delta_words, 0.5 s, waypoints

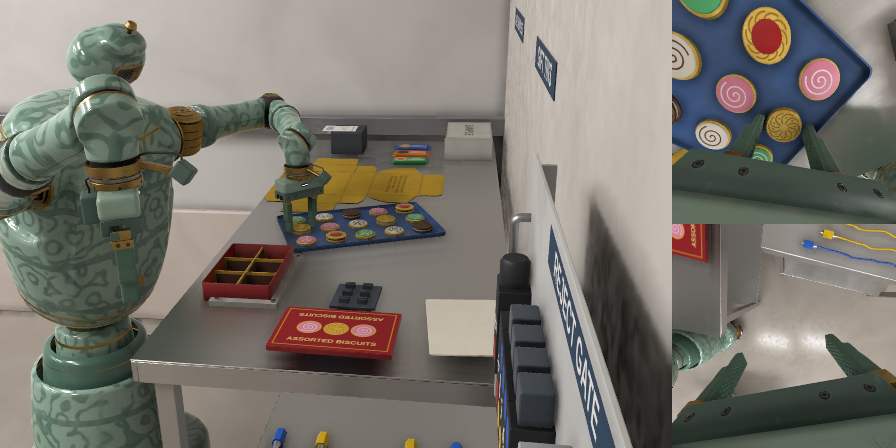R -277 383 862, 0 100 1, 26 1 -96, 110. L -105 627 1676, 0 100 -1, -82 -1 -57, 55. Base. Camera 651, -1 35 94, 100 3 0

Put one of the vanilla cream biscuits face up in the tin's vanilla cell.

R right 0 L down 1 tipaway 0 close 3 B500500500
